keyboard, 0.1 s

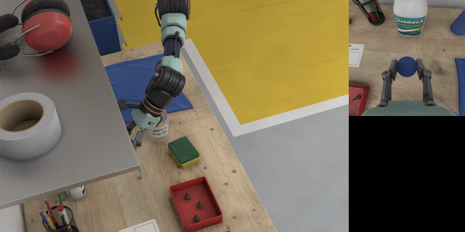R -245 1216 1163, -60 75 -28, -43 0 91, 45. Base. Camera 1321, -6 69 72, 100 9 0

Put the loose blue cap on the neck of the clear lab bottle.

> r10 x9
